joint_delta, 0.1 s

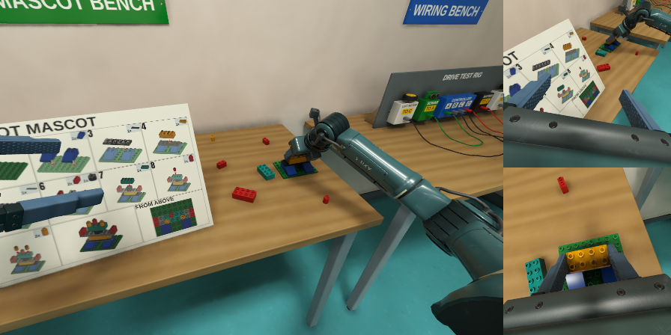R joints 51 47 -37 87 -134 70 24, 640 -352 56, 67 0 -74, -1 -100 -1, 62. L joints 44 46 -7 139 -102 81 -1, 402 140 256, 61 -67 -42, -79 -54 -28, 110. Torso joints 250. Base. Camera 111 -25 416, 79 -25 -56, -30 -95 0

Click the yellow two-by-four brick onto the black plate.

R497494492486502501495490 L506498494496498502500500 T499 B500500500
